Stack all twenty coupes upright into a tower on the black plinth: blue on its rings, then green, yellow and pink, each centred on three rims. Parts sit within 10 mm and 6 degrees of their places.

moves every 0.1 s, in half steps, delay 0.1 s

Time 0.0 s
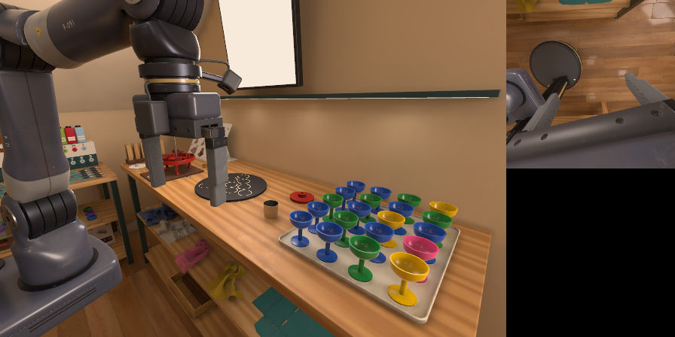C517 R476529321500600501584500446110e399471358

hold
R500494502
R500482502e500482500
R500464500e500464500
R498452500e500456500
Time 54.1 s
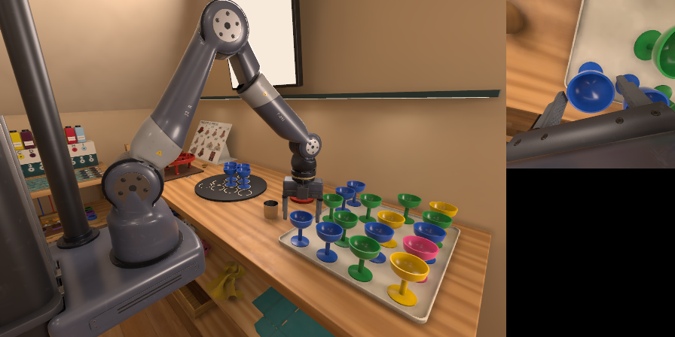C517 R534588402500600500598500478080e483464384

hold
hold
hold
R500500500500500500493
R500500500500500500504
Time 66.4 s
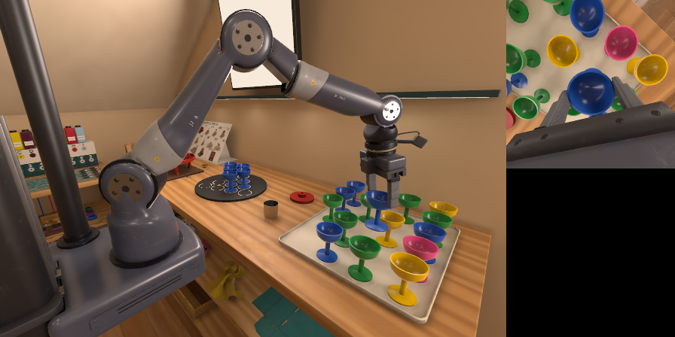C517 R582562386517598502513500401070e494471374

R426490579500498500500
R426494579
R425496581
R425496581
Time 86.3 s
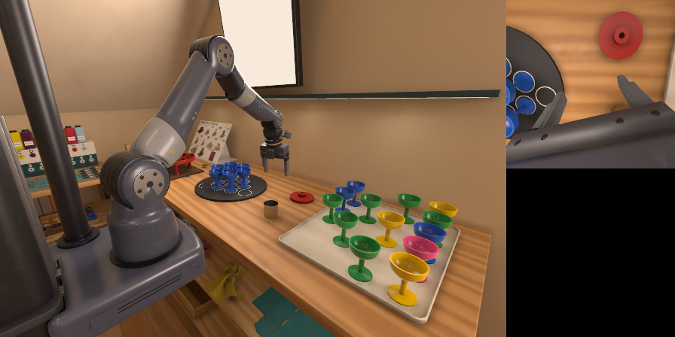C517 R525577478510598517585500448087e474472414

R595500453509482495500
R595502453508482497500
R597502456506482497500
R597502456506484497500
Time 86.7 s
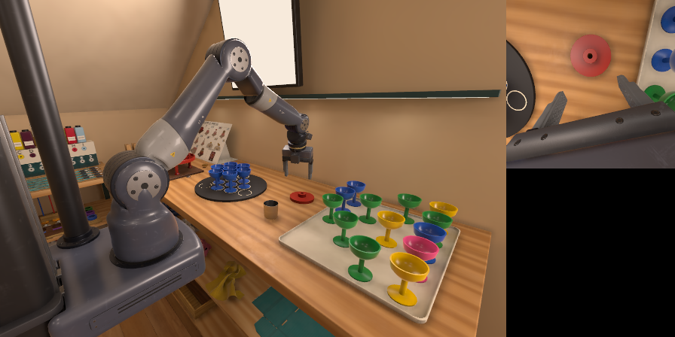C517 R547578468510596525592501460087e485476408

R595502455506486497500
R597502456506486497500
R597502456506488497500
R591502457506490499500
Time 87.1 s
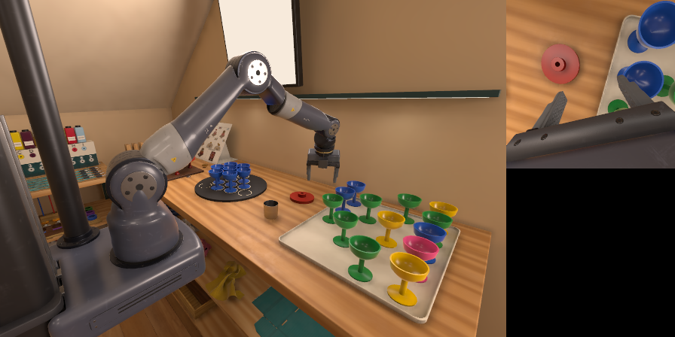C517 R568579459508595530596501472087e498485403

R572500465504492498500
R553500475502494498500
R527500487
hold
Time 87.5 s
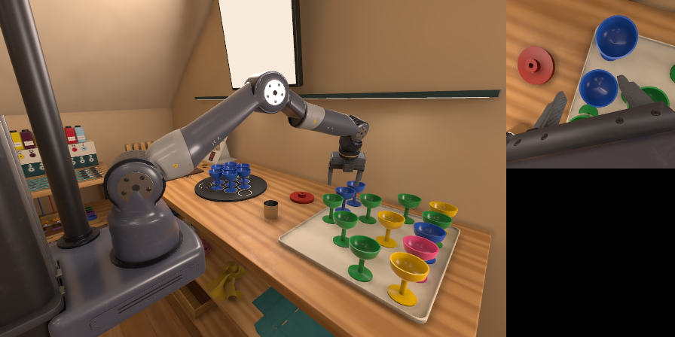C517 R585579451507594534598501478087e507496399

hold
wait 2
R498498500
R498498502
hold
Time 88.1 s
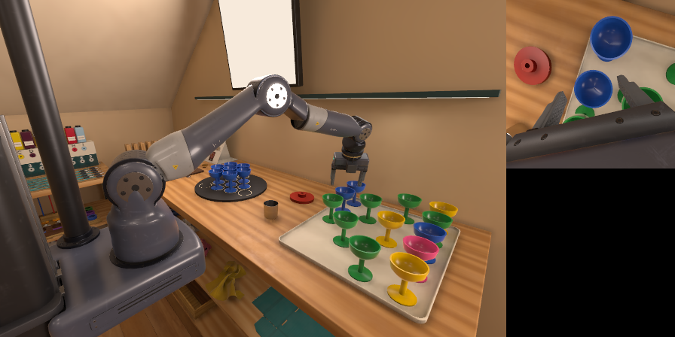C517 R586579451507594534598500478087e508497399

hold
hold
R498516498
R500532496
R500538496
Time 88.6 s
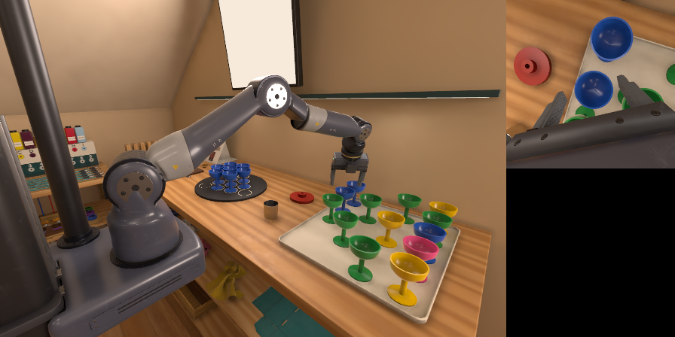C517 R586581451507594534598500478087e508497399

R498532498500500498497
R498520500
R498510500
hold
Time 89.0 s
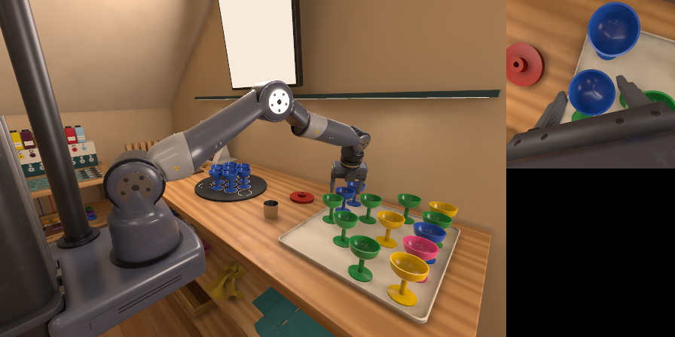C517 R586588451508594534598500478084e510500399

hold
R498498498500500500481
hold
hold
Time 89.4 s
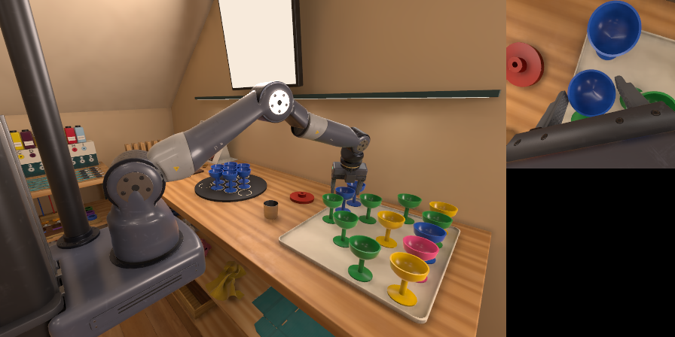C517 R586588451508594534598500478075e510500399

hold
hold
R500498500500500500493
R500498500500500500504
hold
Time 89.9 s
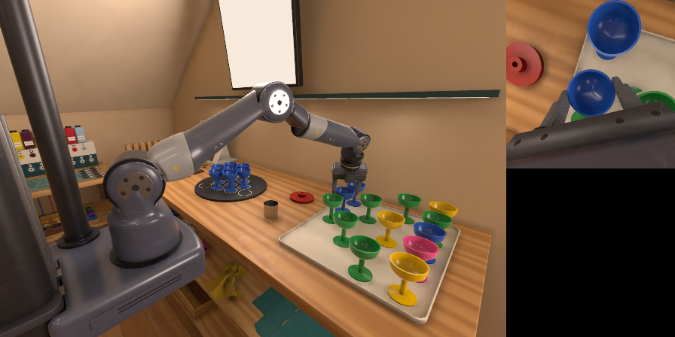C517 R586588451508594534598500478070e510501399

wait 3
R498476498
R498450498
R498422498
R496404500
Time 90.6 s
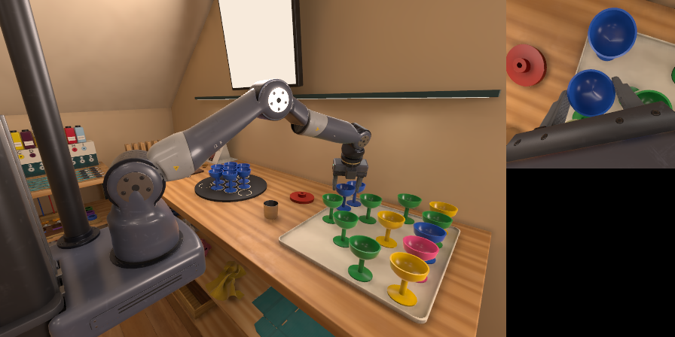C517 R586583451508594534598500478070e509498399

R490394503
R477400508500498500500
R450422519500494500500
R422446532500490502500
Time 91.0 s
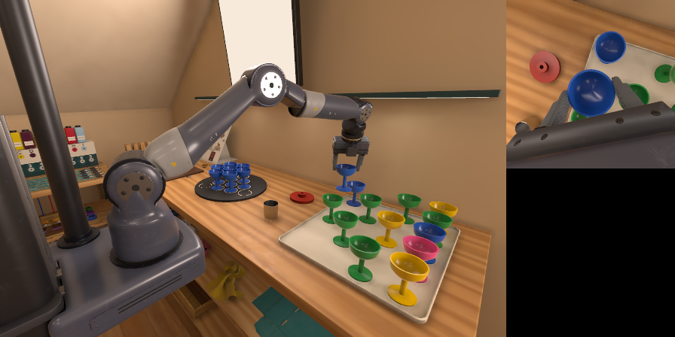C517 R584562452508594534598500479070e504490398

R408474539500484502500
R401494542500482500500
R401502542500480500500
R401502542500478500500
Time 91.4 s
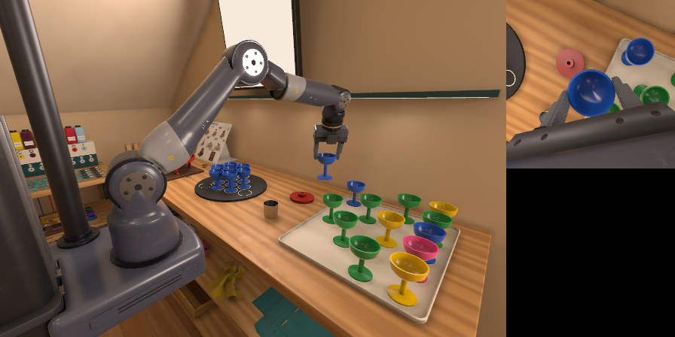C517 R566556460504594534599500489070e492477399

R401502540500476500500
R399502540500476502500
R399502540500474502500
R401502540500474500500
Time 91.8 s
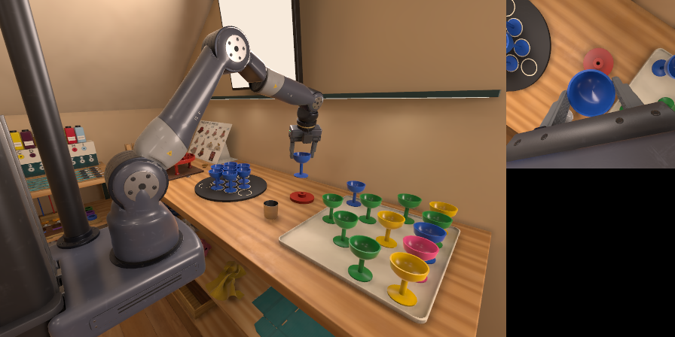C517 R544556470498594534600500507070e482470402

R401500540500476500500
R399500540500476502500
R401500540502476500500
R401502540502478500500
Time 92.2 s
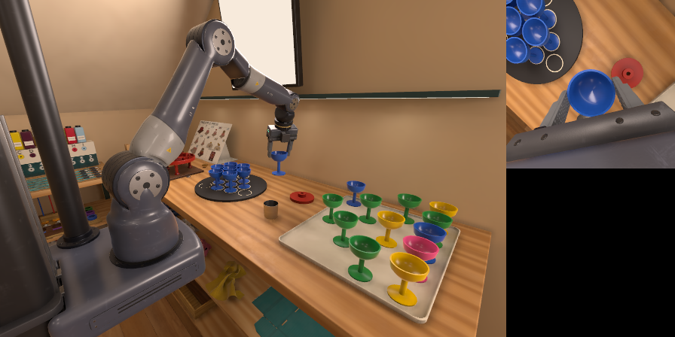C517 R522557479491594533597500525070e473466405

R401502540500480502500
R403508540500482502500
R410524539500484500500
R420546534500488500500
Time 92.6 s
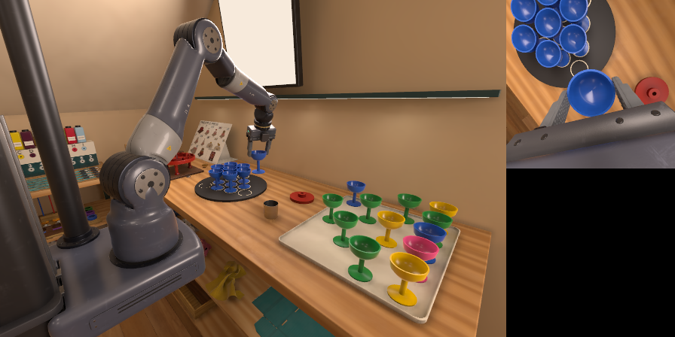C517 R498559490486594531591500541070e463464410

R446572521502492500500
R473586509502496500500
R492576501
R498556498
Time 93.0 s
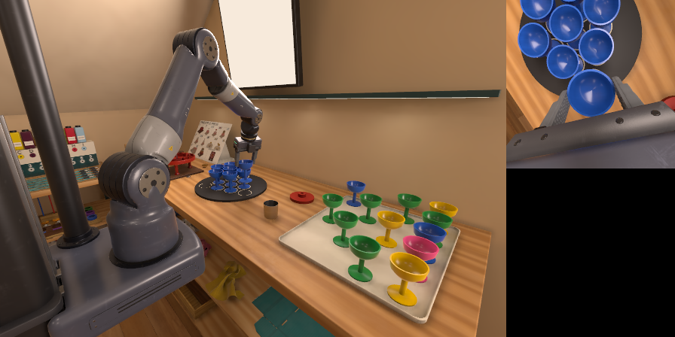C517 R488575494484594530589500546070e464470418

R500528498
hold
hold
hold
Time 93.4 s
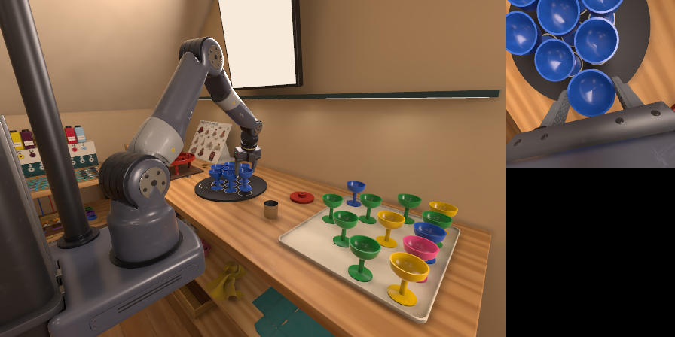C517 R488581494485594530589500546070e464471419

hold
hold
R500498496
hold
R502498496
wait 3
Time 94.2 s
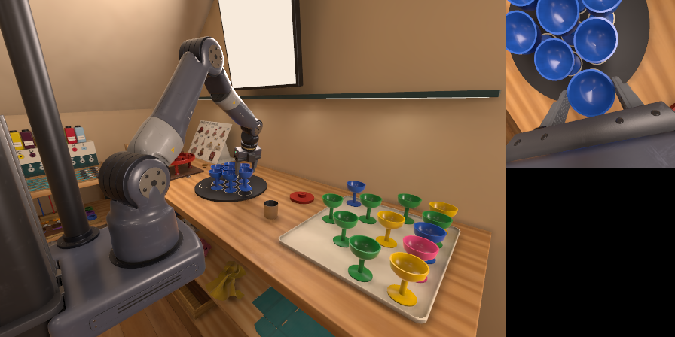C517 R488581494485594530589500546070e465471419

R496508502
R491518505
R491522505
R496520502
R498512500
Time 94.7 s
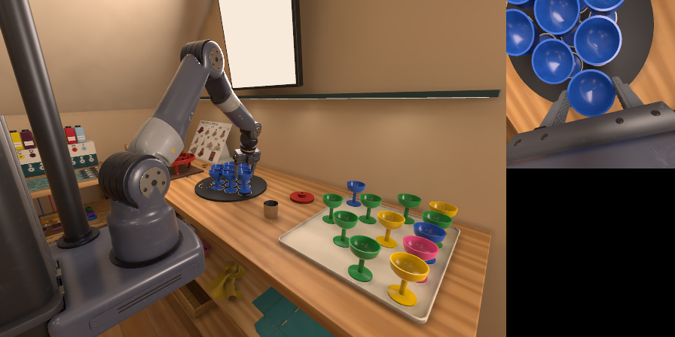C517 R487585495485594530589500546070e465474422

R500506498500500500514
hold
hold
hold
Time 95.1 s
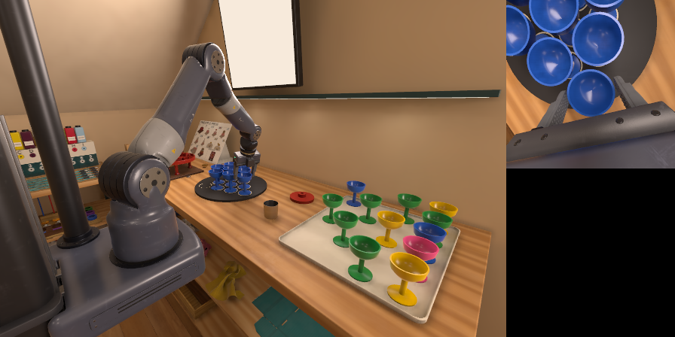C517 R487586495485594530589500546084e465474422

hold
hold
R502478496
R511456495502502502500
R541450488504508502500
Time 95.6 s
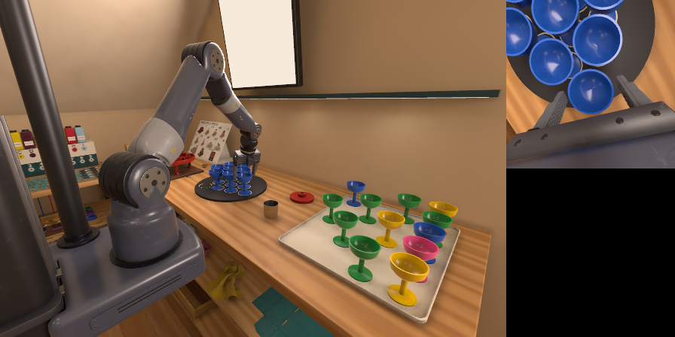C517 R488583495484594530589500546084e465473421

R572456479504516502503
R595470475504524502500
R601484474504530500500
R601496474506532501500
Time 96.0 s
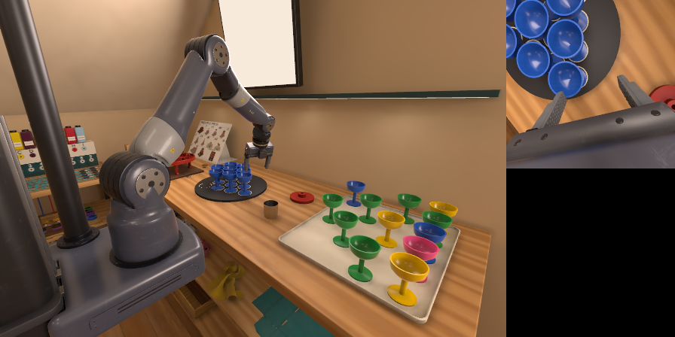C517 R507576491488593536595500530087e471471415

R599498476506534501500
R593502475506534501500
R589502477506536501500
R587502477508536499500
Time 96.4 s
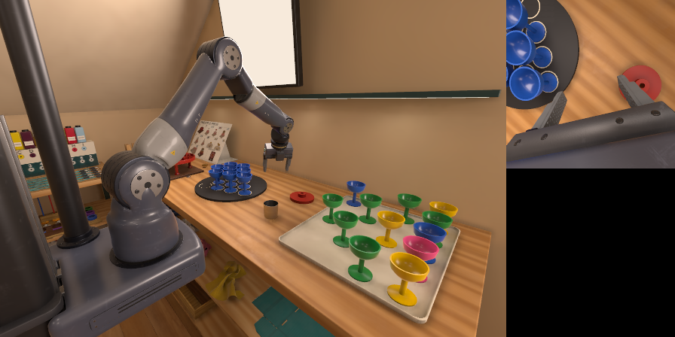C517 R528576486498591542600501504087e479474412

R585502478508536499500
R581502478506534499500
R580500480506534497500
R580502480506534497500
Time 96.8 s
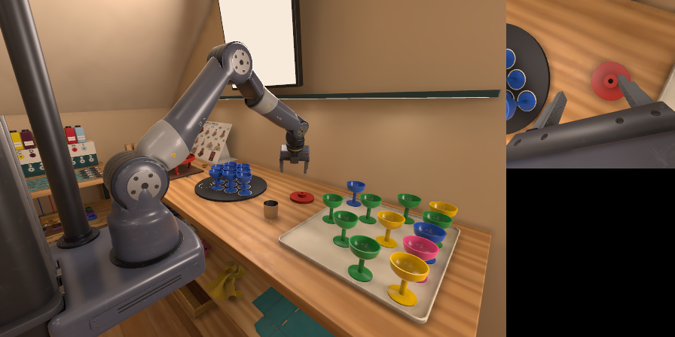C517 R546577481510589545597500478087e486478409

R581502478506534497500
R583502476506536497500
R585500478506536497500
R587502479506534497500
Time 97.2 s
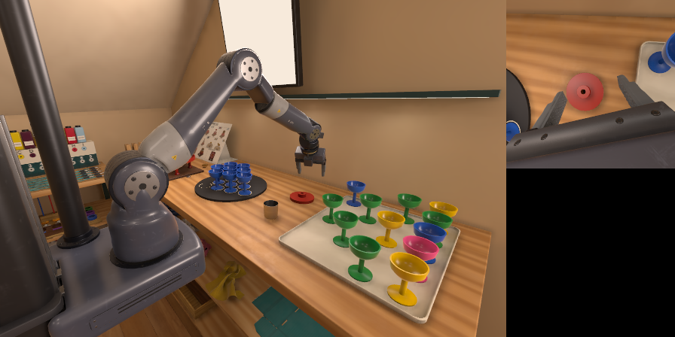C517 R565578477524586545588500453087e492482408

R591502475507534495500
R595502473505536494500
R599502472505534494500
R601502474504530496500
